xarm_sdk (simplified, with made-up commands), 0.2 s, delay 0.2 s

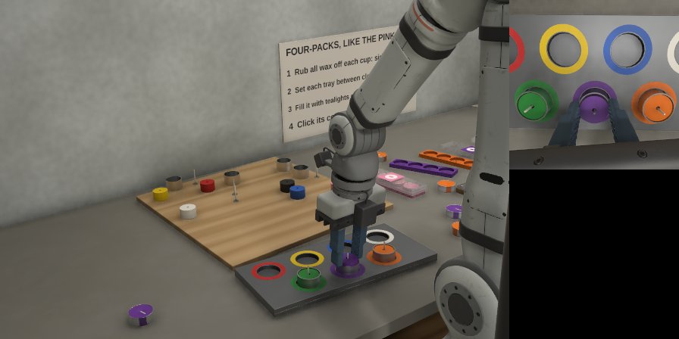R 352 -14 46, 11 0 -99, 0 -100 0, 34. Base. Camera -315 558 529, 81 -48 -35, -53 -84 -6
arm.set_servo_cartesian([352.3, -13.8, 46.3, -179.8, -6.1, 0.1])
arm.set_gripper_position(260)
base.move(0.0, 0.0, 0.0)

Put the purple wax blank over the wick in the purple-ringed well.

arm.set_servo_cartesian([352.5, -13.7, 46.0, -179.9, -6.1, -0.4])
arm.set_gripper_position(376)
